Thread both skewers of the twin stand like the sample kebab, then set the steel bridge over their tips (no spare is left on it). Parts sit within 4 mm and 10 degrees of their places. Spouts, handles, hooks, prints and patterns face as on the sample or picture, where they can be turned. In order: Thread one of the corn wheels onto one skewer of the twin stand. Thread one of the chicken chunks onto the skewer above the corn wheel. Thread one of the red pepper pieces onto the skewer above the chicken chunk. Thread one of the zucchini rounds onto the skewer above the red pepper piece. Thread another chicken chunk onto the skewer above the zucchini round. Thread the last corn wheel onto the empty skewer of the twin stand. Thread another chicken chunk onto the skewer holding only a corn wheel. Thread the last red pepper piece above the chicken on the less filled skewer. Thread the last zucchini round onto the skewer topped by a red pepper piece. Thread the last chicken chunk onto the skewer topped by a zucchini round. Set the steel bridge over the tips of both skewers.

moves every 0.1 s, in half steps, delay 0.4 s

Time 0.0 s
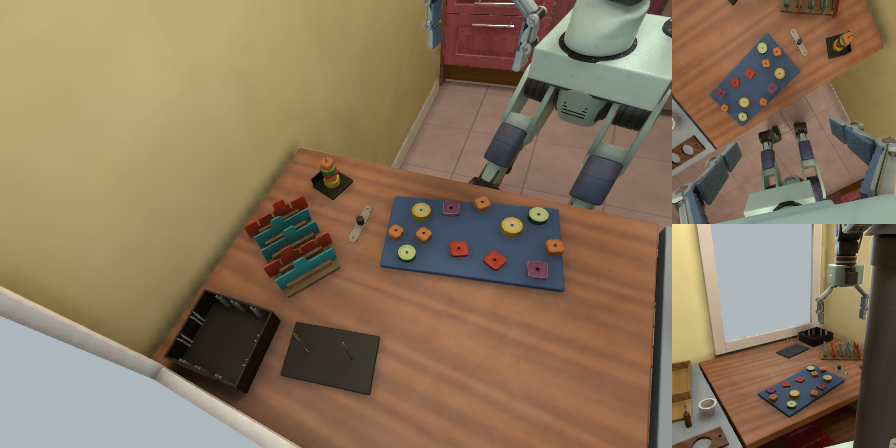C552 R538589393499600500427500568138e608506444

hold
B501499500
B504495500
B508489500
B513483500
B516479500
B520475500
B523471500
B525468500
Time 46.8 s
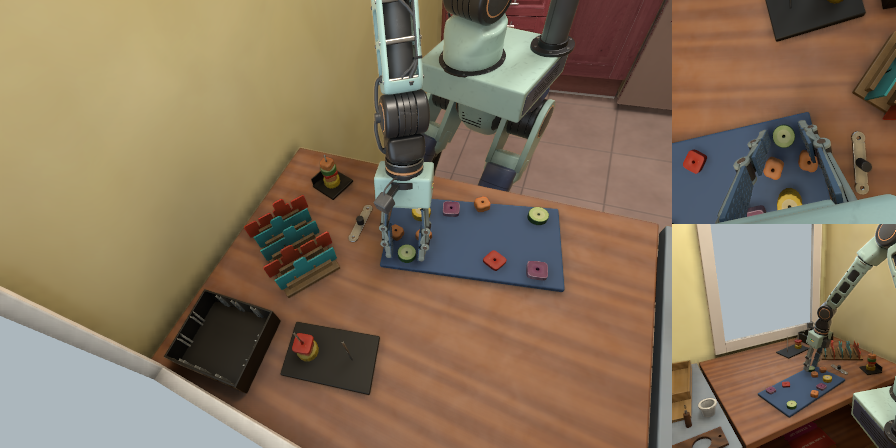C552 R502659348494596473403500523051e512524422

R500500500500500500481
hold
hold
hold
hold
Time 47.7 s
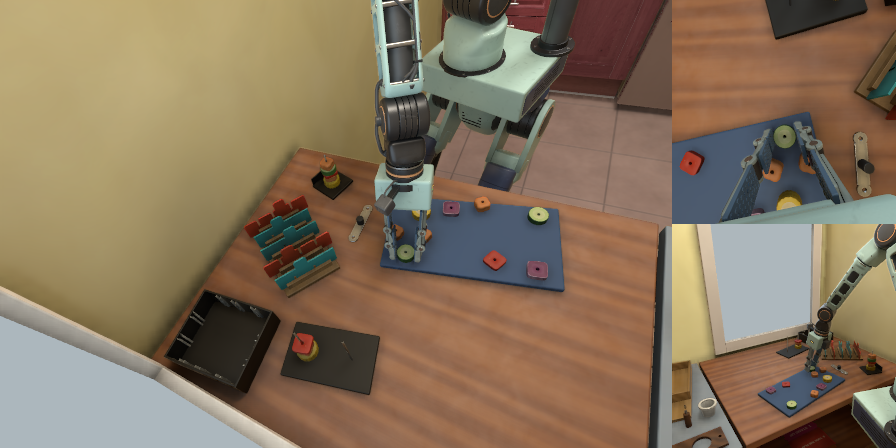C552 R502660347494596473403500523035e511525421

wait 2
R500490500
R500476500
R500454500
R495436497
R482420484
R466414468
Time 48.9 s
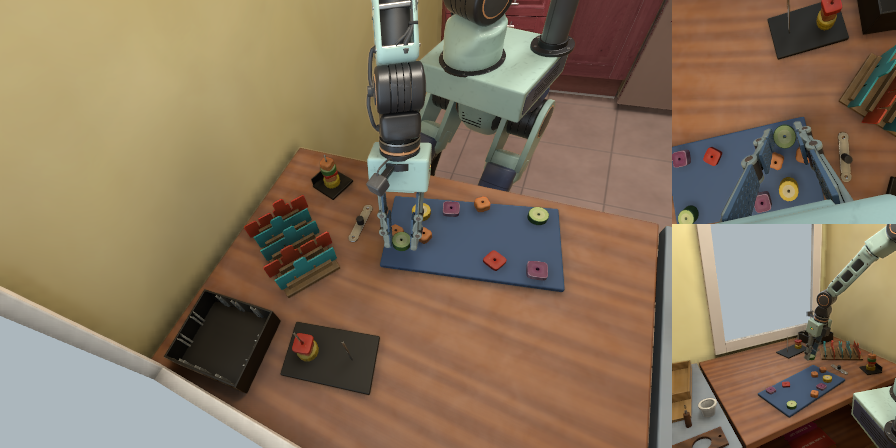C552 R500644345493596473403500523035e513520429

R419478426e453554458
R417486425e459560450
R418492424e463566443
R420496425
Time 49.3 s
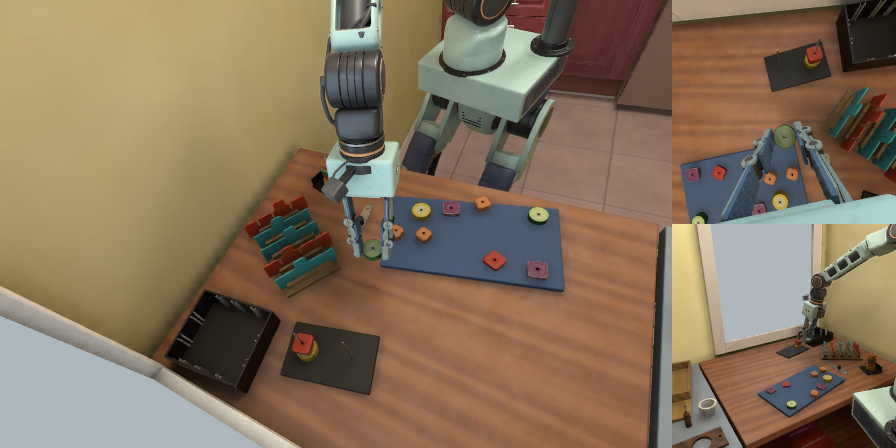C552 R486631332494596474403500523035e507524429

R424498430
R433500438
R446500451
R460500462
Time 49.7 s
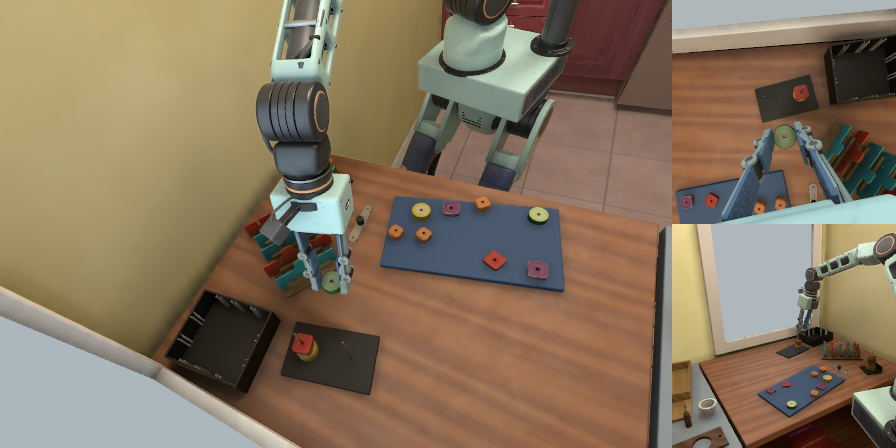C552 R468628316495596474403501523035e498537418

R471498474
R484500485
R493500493
R497500498
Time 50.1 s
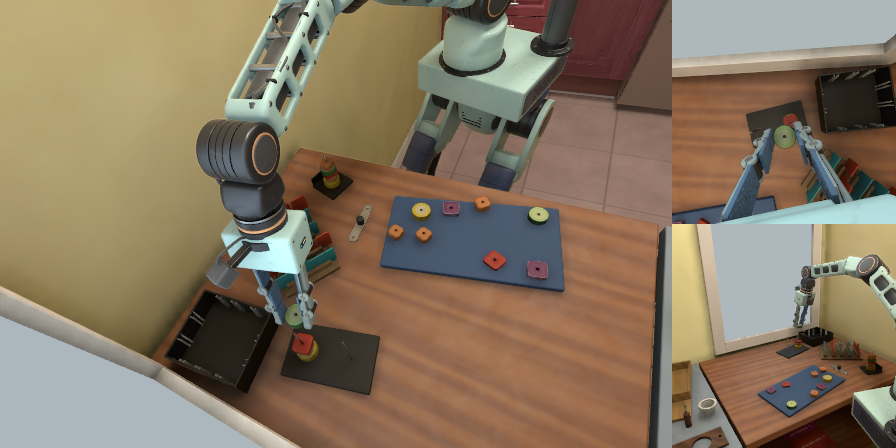C552 R455628304495596474403501523035e494554404

hold
hold
hold
R502508501
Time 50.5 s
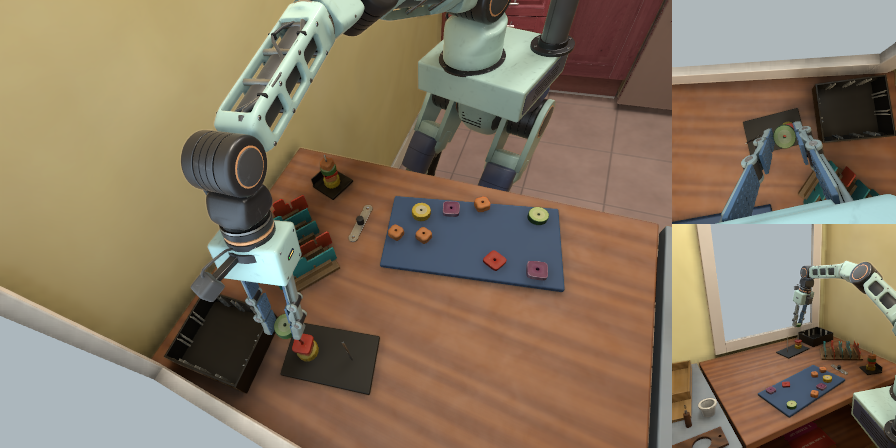C552 R452629302494596473403500523035e495560399

R502520504
R504530505
R502532504
R501528503
R500522500
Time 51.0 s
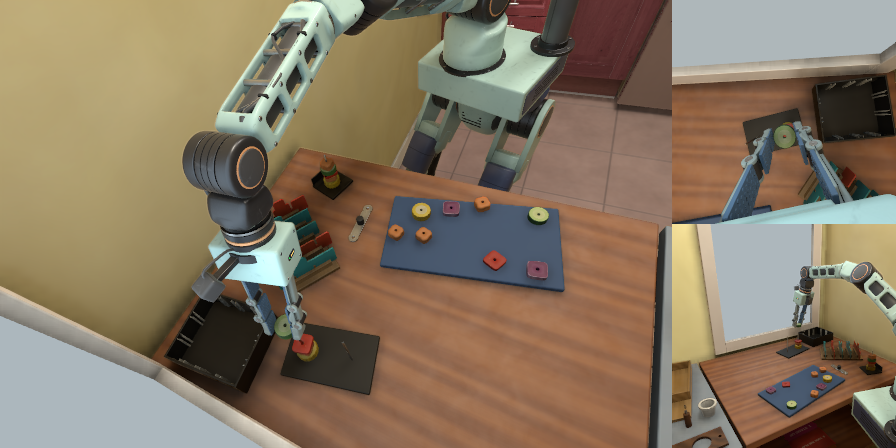C552 R452630302494596473403500523035e495560399

R500520500
R502524501
R502538501
R501554503
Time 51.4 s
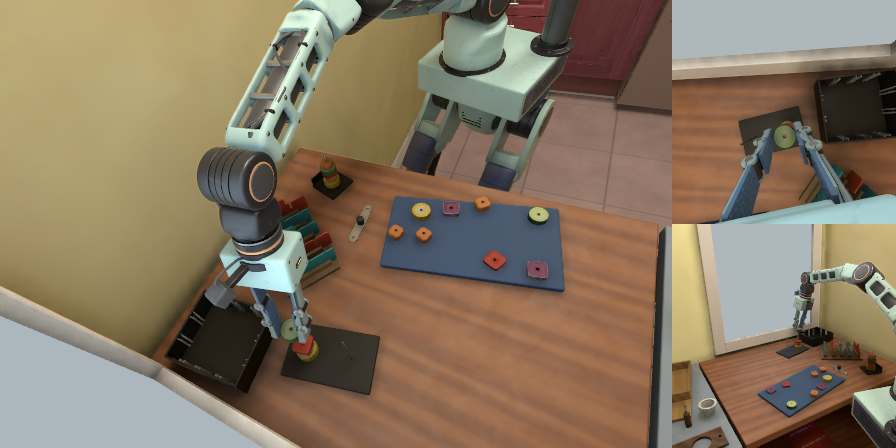C552 R452636302494596473403500523035e494560400

R501558503
R501548503
R501536503
R501526503
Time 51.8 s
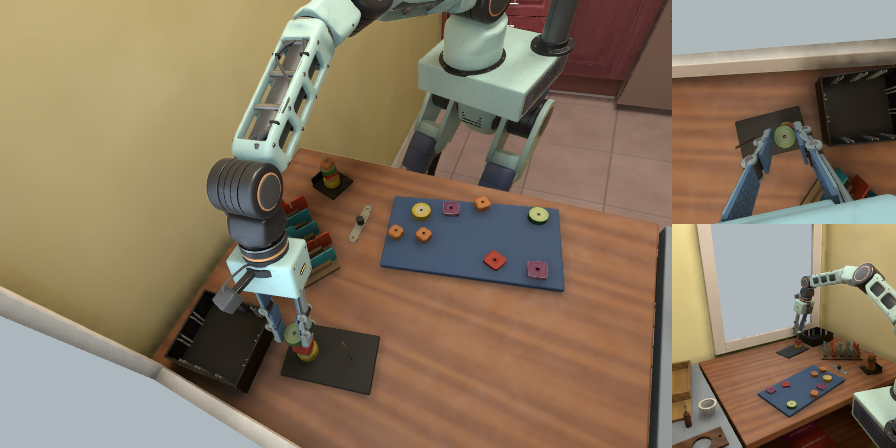C552 R452642302493596472403500523035e493561400

R501516503
hold
R501508503
hold
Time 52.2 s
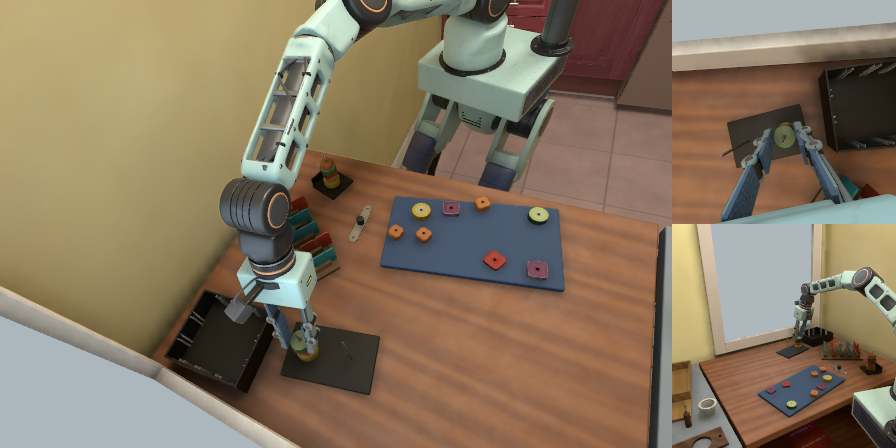C552 R452649302494596472403500523035e492564400

hold
R501504503
R502500501503500499511
R502498501
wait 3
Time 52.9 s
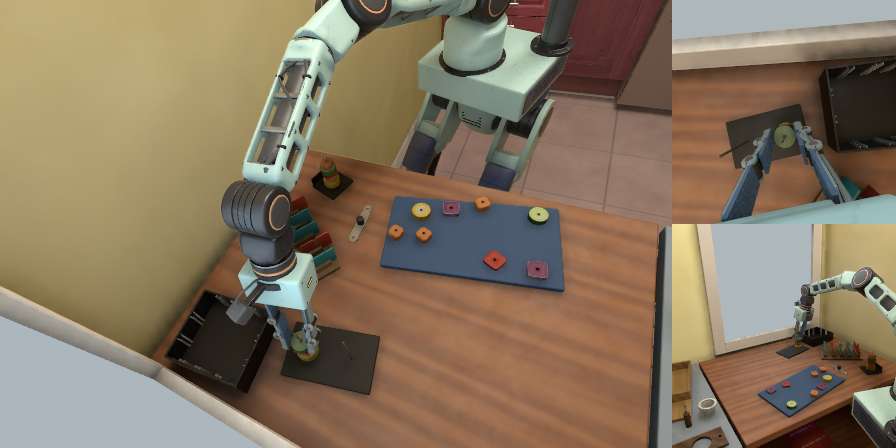C552 R452650302494596473403500523035e492565400

hold
R500490500
R500478500
R498456499e501488510
R501442503
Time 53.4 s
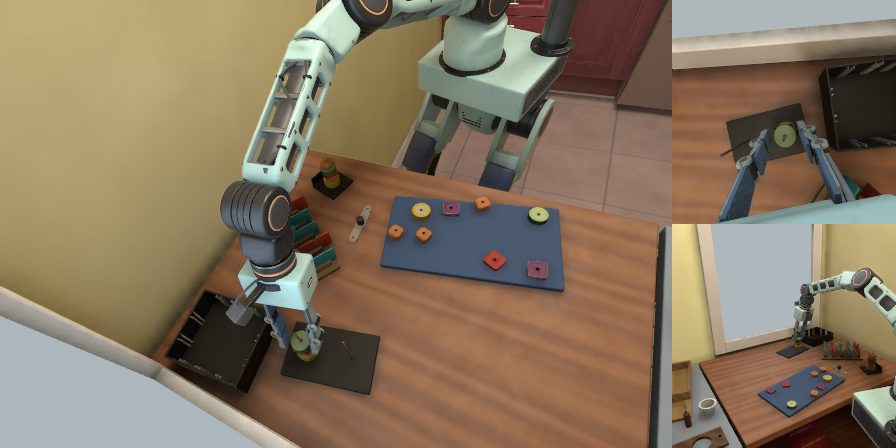C552 R452650302494596474403500523046e492565399

R509438513
R521442526500502500496
R538454548500506500500
R554468568500510500500
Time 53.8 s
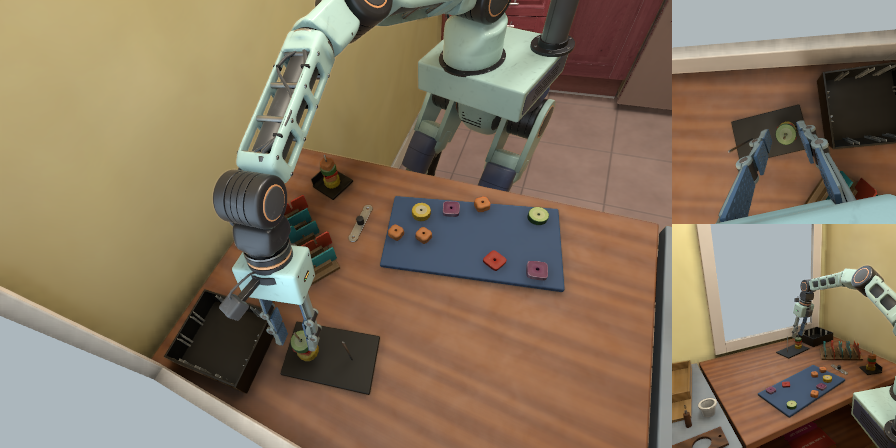C552 R452643302494596473403500523046e492563400

R562482581500516500500
R565494584501520498500
R566500586501520498500
R567502584501520498500e548434555
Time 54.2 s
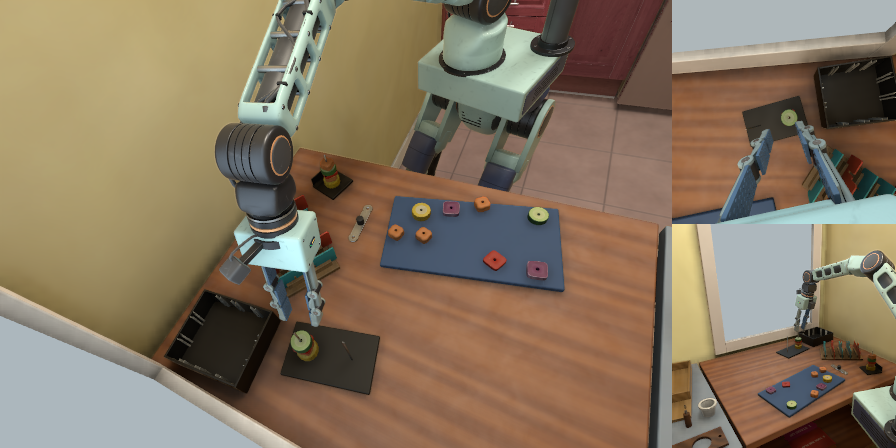C552 R459632310492596473403500526042e494550408

R567502584502520497500
R566506583502520497500
R565514580503520499500
R566524583503520499500
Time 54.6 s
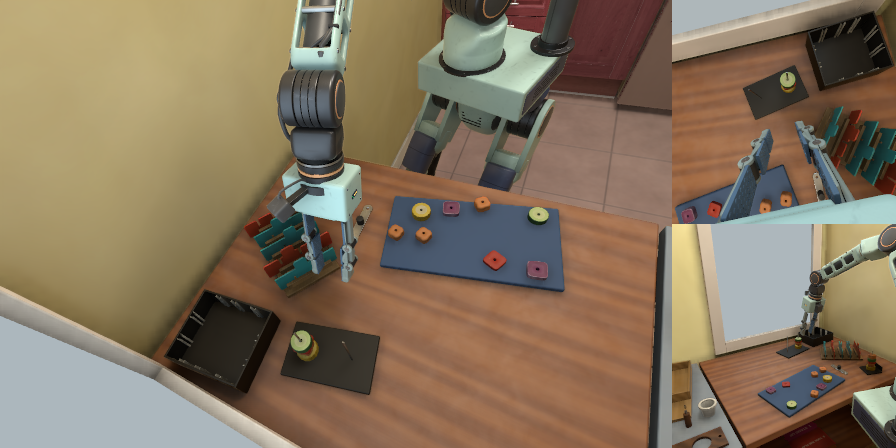C552 R473630328488596474408500540042e502530422

R562538578503520499500
R554552568501520498500
R540564549501514498500
R526568533503510499500
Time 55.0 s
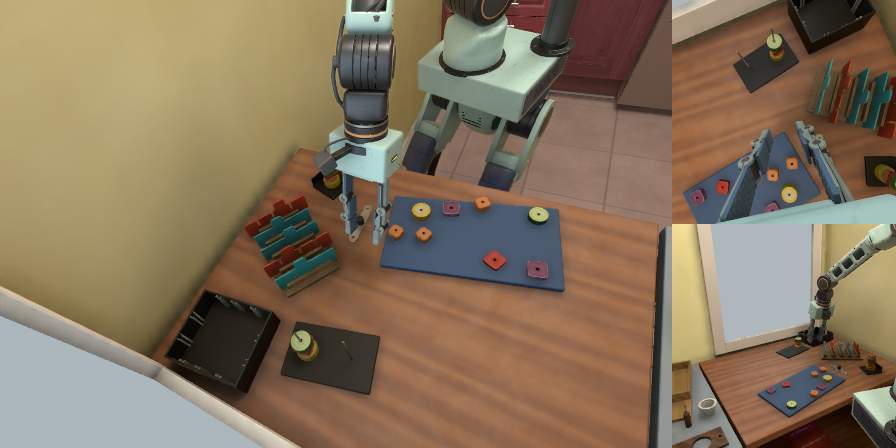C552 R487632346484596476416500554042e516517432

R514562516
R507548507
R502532504501500498500
R500520500
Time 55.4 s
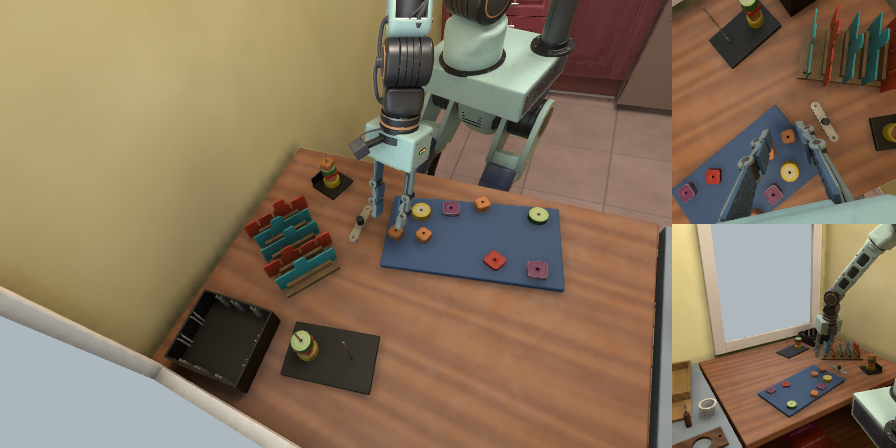C552 R497644359482596478423500564042e525513434

R498510499
hold
hold
hold
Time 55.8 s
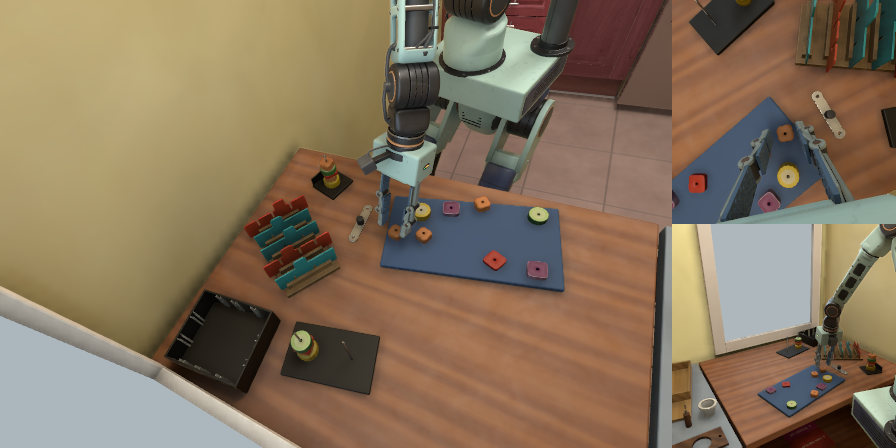C552 R499654361482596479424500565042e524516427

hold
R500508500
R500516500500502500500
R500522500e494510484
R500522500500502500500e495510482
R500516500e498506484
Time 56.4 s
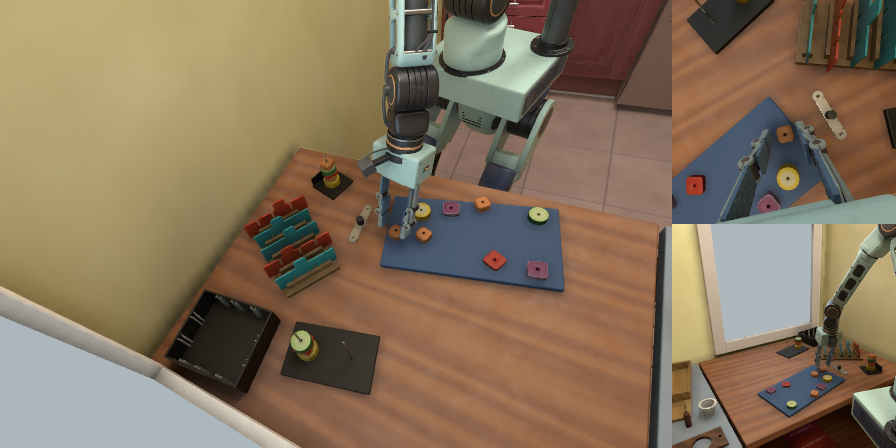C552 R498655361482596479424500565042e523516426

R500510500e501504491
Re500502496
hold
R500500500
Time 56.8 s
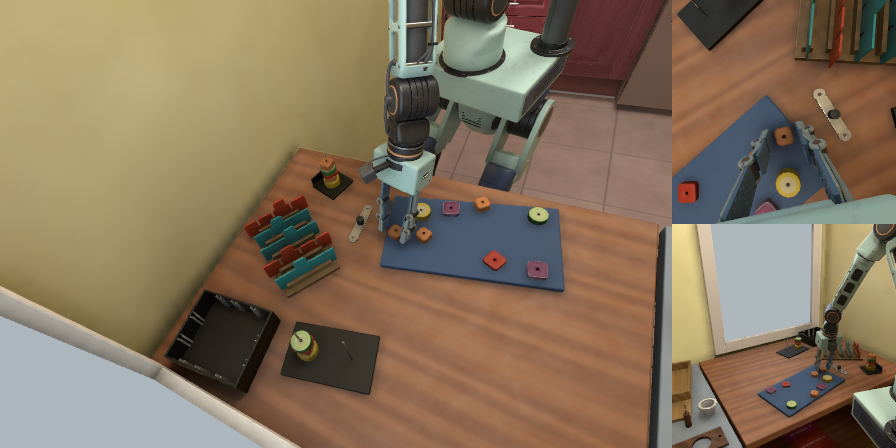C552 R498659361482596479425500566042e522518422

R500502500500500500484
hold
hold
hold
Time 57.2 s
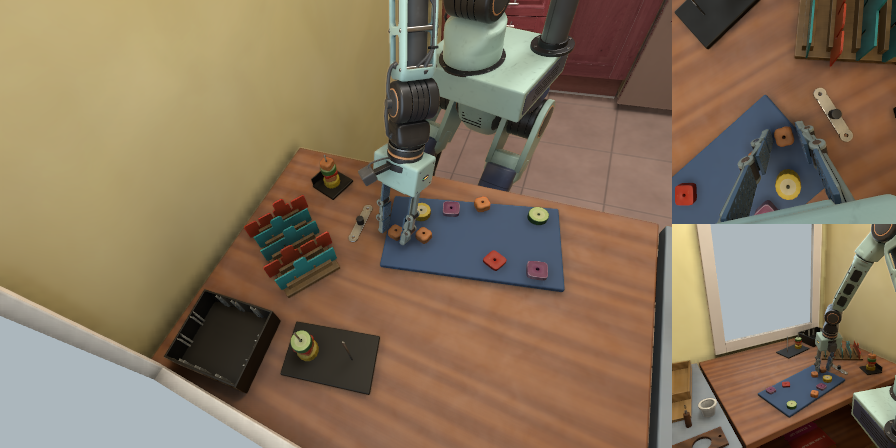C552 R498660361482596479425500566042e522519421

hold
R500498500500500500496
hold
R500500500
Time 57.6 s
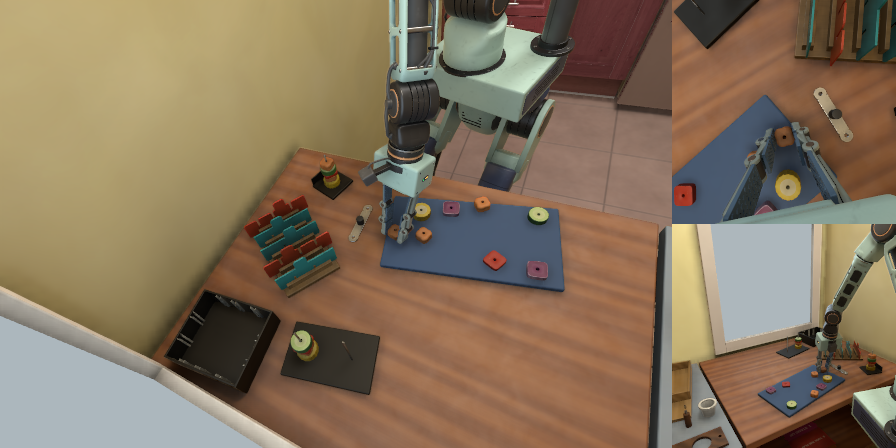C552 R498660361482596479425500566028e522519421

hold
R500498500
R500490500
R500480500
R500460500
R498440496
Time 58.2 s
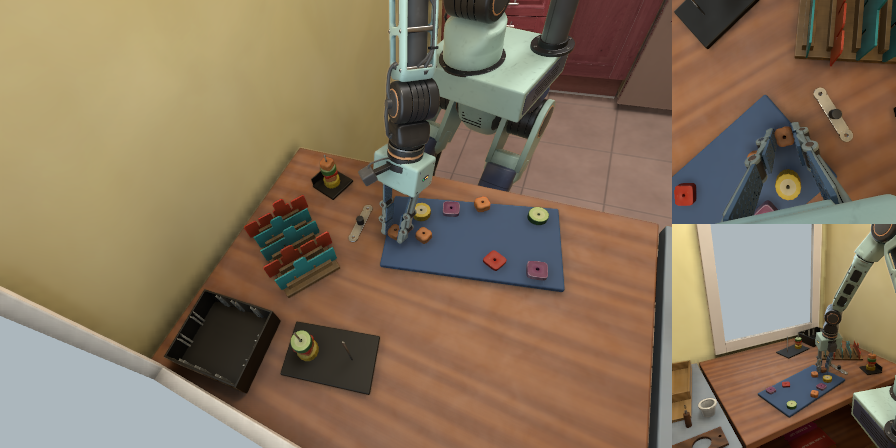C552 R498660361482596479425500566028e522519421

R486424484500494500500
R476418468500488500500
R460426451500484500500
R449438436500480500500
